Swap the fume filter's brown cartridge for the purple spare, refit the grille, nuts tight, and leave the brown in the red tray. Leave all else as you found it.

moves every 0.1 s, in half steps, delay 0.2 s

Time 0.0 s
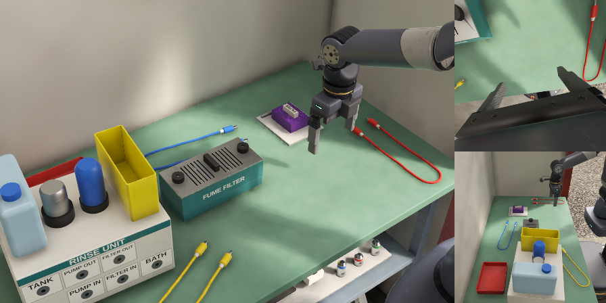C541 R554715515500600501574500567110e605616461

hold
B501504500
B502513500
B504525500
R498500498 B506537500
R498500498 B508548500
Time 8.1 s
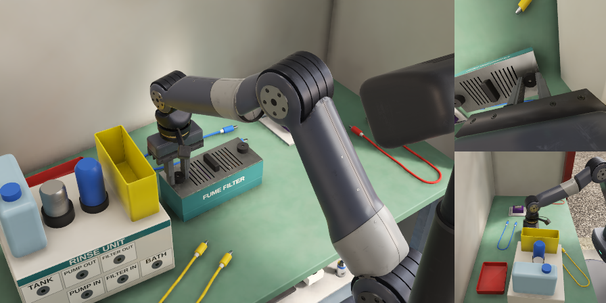C541 R470732501499600500418500443025e525635448

R504498498498502498511
hold
R504498498
R502500498500500500500
R502498498500524500500
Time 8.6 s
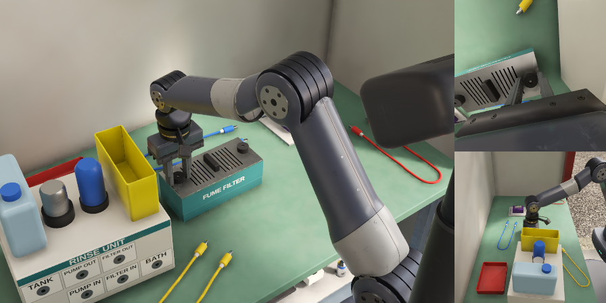C541 R471732501500600500418500443036e525635449

R502498500500568500500
R502498500500598500500
R502498500500608500500
R502498498500608498500
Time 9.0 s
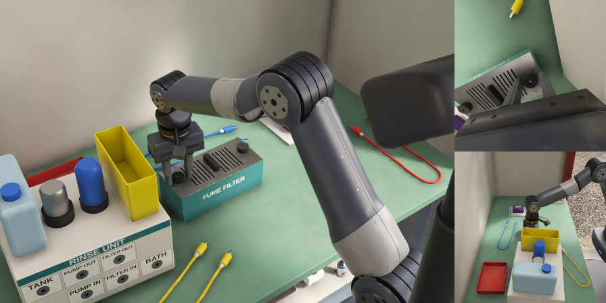C541 R471732501500600500407500464036e525635449

R502498498500608498500
R502500500502608500500
R502498500502608500500
R502498498500608500500
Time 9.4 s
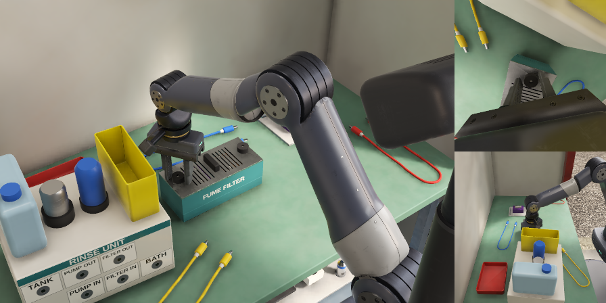C541 R471732501500600499410501543036e525635449

R502498498500608500500
R502498500500608500500
R502498500500608500500
R502500500500606500500
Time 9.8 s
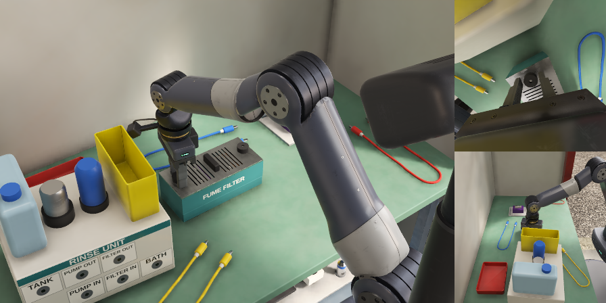C541 R471732501500600500469500595036e525635448

R502500500500606500500
R502498498500608500500
R502498498500610500500
R500498498500608500500
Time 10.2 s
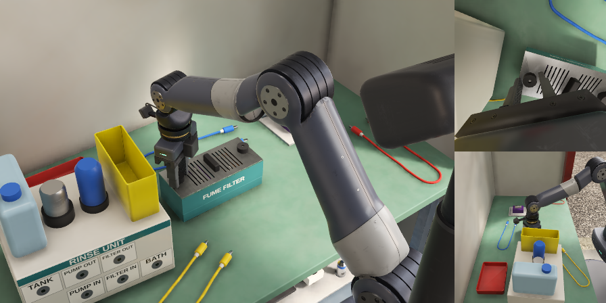C541 R471732501500600500547500588036e525635448

R500498500500608500500
R502498500500584500500
R504498500500540500500
hold
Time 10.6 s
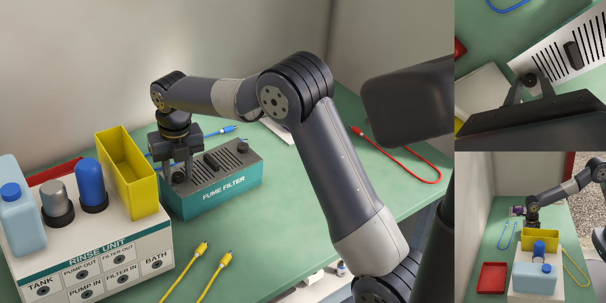C541 R471732501500600500597500525036e525635448

hold
hold
R500500498500500500464
hold
hold
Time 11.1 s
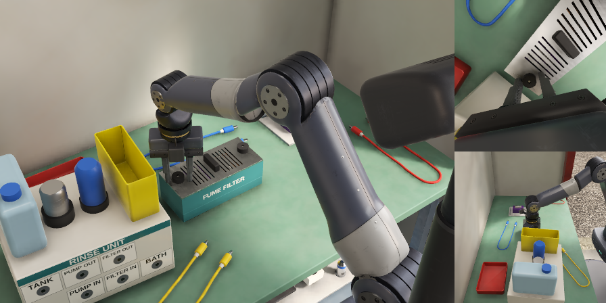C541 R471732501500600500600500508036e525635448

R504498500
R504498500500474500500
R504498500500432500500
R504498500500402500500
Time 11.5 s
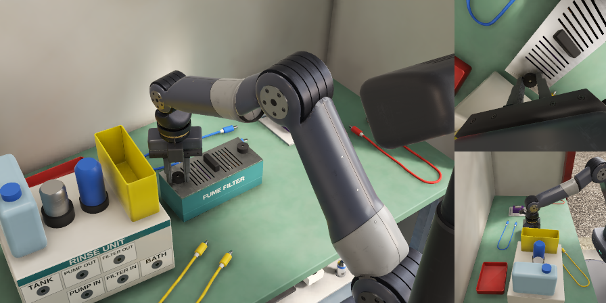C541 R470732501500600500600500507026e525635448

R504498500500392500500
R504498500500392500500
R504498500500390500500
R504498498500390500500
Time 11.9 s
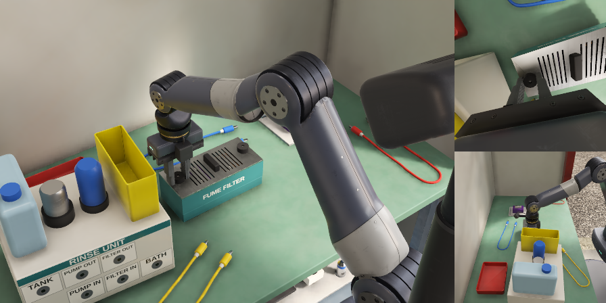C541 R470732501500600500576500565026e525635448

R504498498498390500500
R504498498498390500500
R504498498498392500500
R504498498498392500500
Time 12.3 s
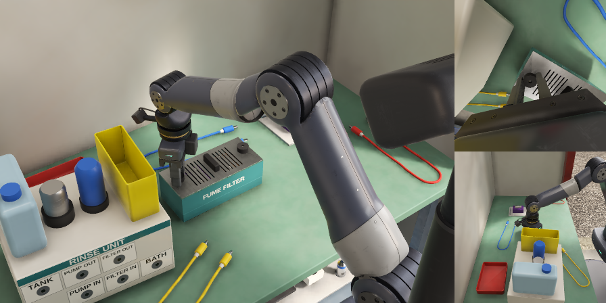C541 R470732501500600500504500600026e525635448

R504498498498392500500
R504498498498392500500
R504498498498390500500
R504498498498392500500
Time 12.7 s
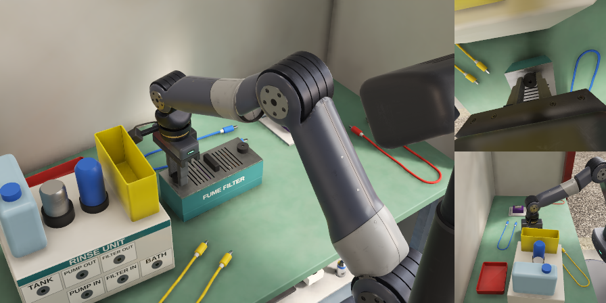C541 R470732501500600501431499572026e525635448

R504498498498392500500
R504498498498390500500
R504498498498390500500
R504498498498416500500
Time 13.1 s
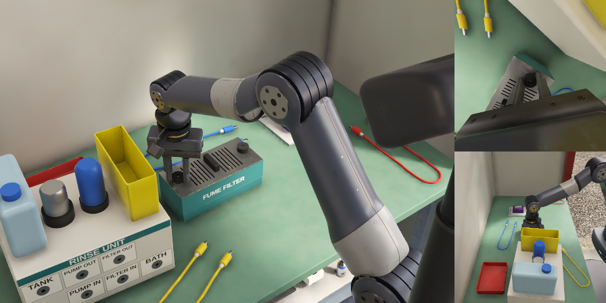C541 R470732501500600500400500500026e525635448

R504498498500458500500
R504498498500488500500
hold
hold
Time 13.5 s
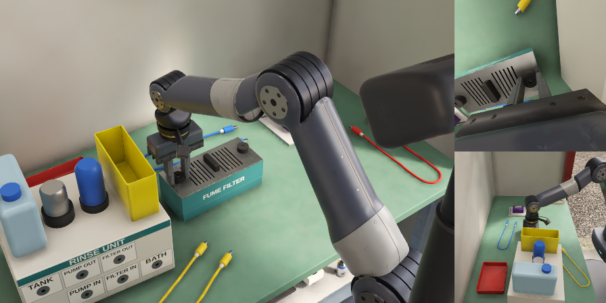C541 R470732501500600500417500444026e525635448

R504498498500500500510
hold
hold
hold
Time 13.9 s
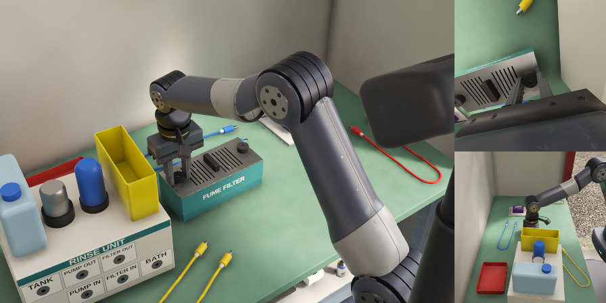C541 R471732501500600500418500443034e525635448

R502498500500524500500
R502498498500568500500
R502500498500598500500
R502500500500606500500
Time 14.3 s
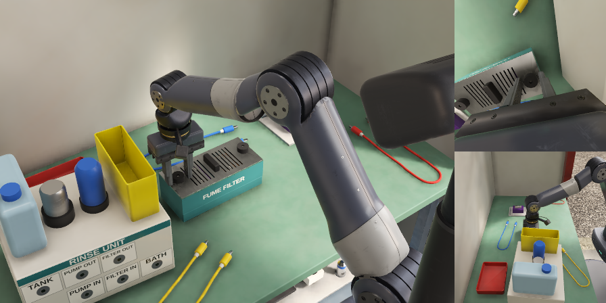C541 R471732501500600500410500456036e525635448

R502498500500608500500
R502498500500608500500
R502498498500608500500
R502498498500608500500
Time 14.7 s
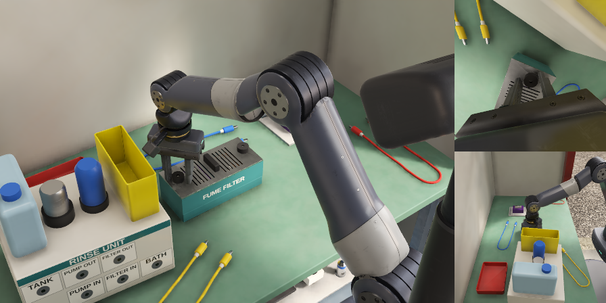C541 R471732501500600500406500533036e525635448

R500498498500610500500
R500498500500608500500
R502498500500608500500
R504498500500610498500
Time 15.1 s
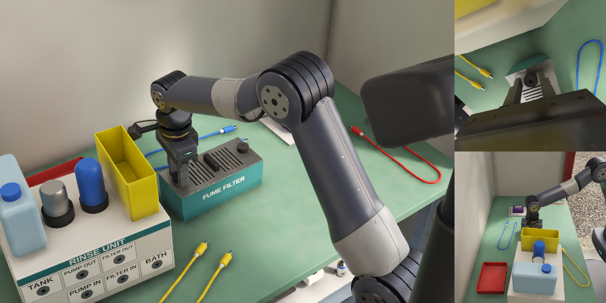C541 R471732501500600500459500591036e525634448

R502498500500608498500
R500500498500608500500
R502500498500606500500
R502498500500606500500
